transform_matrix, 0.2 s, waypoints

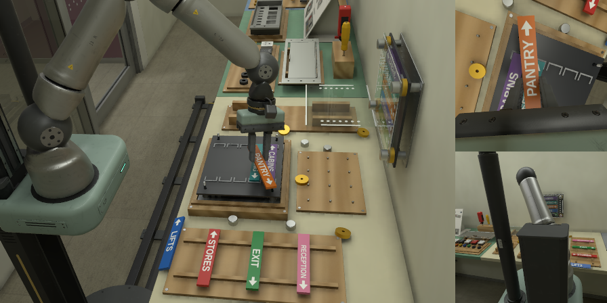R 512 125 101, -5 -25 -97, -91 -39 15, 25. Base. Camera 609 -786 786, -15 79 -59, 99 14 -7
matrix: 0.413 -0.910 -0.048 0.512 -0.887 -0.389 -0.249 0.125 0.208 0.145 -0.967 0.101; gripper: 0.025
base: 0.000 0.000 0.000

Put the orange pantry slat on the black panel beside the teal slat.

matrix: 0.267 -0.961 -0.066 0.494 -0.929 -0.239 -0.281 0.149 0.254 0.137 -0.957 0.103; gripper: 0.000
base: 0.000 -0.001 0.000
